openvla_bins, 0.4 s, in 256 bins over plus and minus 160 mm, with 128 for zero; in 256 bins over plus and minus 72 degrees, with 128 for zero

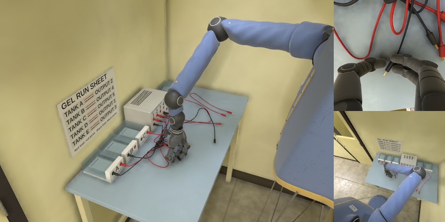R 55 251 1444, 2 84 55, 69 -41 60, 10, tips 0 -19 159, 15 11 159, -15 17 160. Base. Camera 1016, -2 -83 -55

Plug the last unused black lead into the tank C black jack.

128 127 127 128 128 128 33 128 128 128 128 134 129 128 128 128 128 128 128
